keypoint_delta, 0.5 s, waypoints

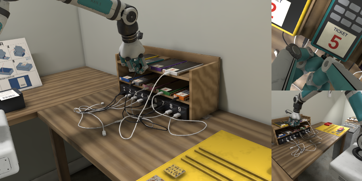R -24 309 1077, 7 95 29, 21 27 -94, 8, tips 0 -4 133, -21 7 90, 10 16 131, 14 1 115, 9 -9 116. Base. Camera 459, -2 34 94, 100 7 0

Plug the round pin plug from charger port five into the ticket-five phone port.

R499496500501503493498498509t500504496i501500504m498497498r499493494l503506494 B500500500
